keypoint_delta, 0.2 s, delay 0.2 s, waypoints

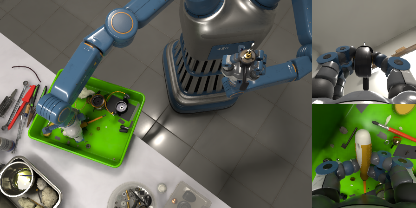R -288 875 195, 0 100 -2, -36 2 93, 12, tips 0 -18 106, 15 18 109, -15 16 109. L 235 577 309, -16 -99 -7, -97 14 20, 22, tips 0 23 115, 15 -22 117, -15 -22 117. Camera 901, 0 95 31, 100 0 0

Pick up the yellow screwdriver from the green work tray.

R500468500496500511504499489t500508494i500490494m500493496 L500499499515499499487503504t500484491i490515491m509513493
